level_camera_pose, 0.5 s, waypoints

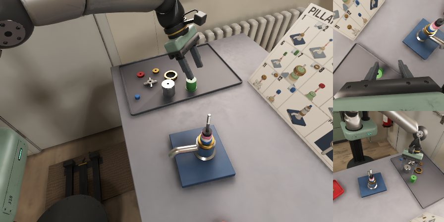R 57 382 490, 37 90 -23, -53 0 -85, 55. Base. Camera 530, -7 76 64, 100 9 0
R514596373537590477447500415055 B500500500

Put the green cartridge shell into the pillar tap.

R513613389537590477447500415055
